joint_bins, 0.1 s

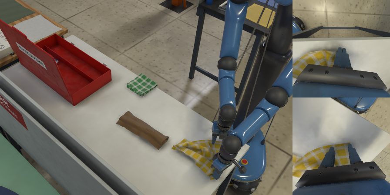R joints -34 25 68 0 -93 -3, 500 66 20, 0 0 -100, -60 80 0, 42. L joints -4 38 47 1 -76 -94, 675 169 26, 15 -2 -99, 98 -14 15, 2. Torso joints 753. Base. Camera 1457 400 1305, -52 -46 -72, -68 74 3

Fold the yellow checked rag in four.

128 128 127 128 129 128 115 128 128 128 128 128 128 3 128 128 128 128
